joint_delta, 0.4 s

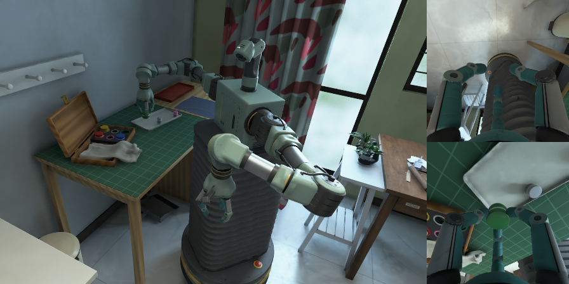R joints 95 92 -95 107 -126 110 14, 335 -542 96, 0 0 -100, -82 58 0, 35, tips 0 -26 146, 22 13 146, -22 13 146. L joints 98 80 -82 130 -123 127 -15, 325 380 175, 0 0 -100, 93 -37 0, 48, tips 0 32 146, 28 -16 147, -28 -16 147. Torso joints 290. Base. Camera 656 945 817, -40 -76 -51, -91 42 8

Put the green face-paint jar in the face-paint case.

R484327495387527466637486t500516494i479489490m521488490 L497502499502500495503501t500500500i500500500m500500500 T502 B500500500
